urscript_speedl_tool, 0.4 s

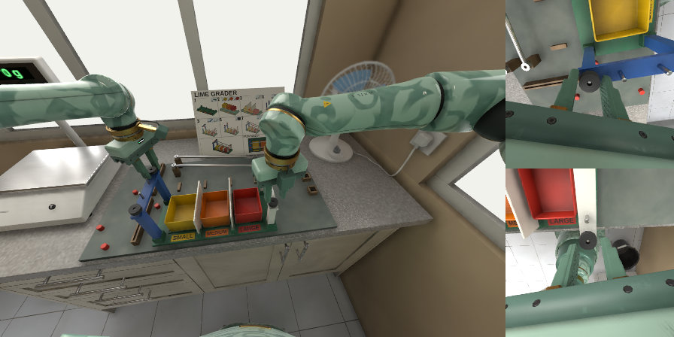R 58 352 264, 0 100 0, 95 0 31, 31. L -297 346 350, 0 100 0, -28 0 -96, 31. Base. Camera 533, 0 70 72, 100 0 0

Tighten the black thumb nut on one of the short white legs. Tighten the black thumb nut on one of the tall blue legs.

speedl(in_tool([0.003, -0.004, 0.000, 0.00, -0.01, -0.16]), a=5) # right
rq_move(184) # right
speedl(in_tool([0.000, 0.002, 0.000, 0.00, 0.00, 0.00]), a=5) # left
rq_move(184) # left
set_base([0.000, 0.000, 0.000])
